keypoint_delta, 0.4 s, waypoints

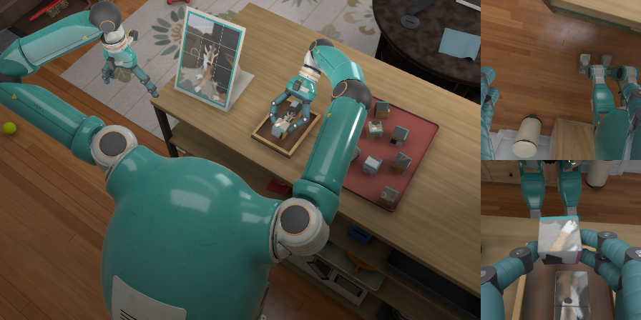R 75 1101 793, -48 59 -65, -84 -10 53, 35, tips 0 -27 145, 12 25 146, -12 25 147. L -343 948 829, 0 100 0, 90 0 -43, 126, tips 0 75 145, 12 -74 147, -12 -74 147. Base. Camera 1191, -4 85 52, 100 5 0

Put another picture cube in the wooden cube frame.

R478508512489489500516501488t500515496i500488497m500486496 L500500500500500499500500499 B500500500
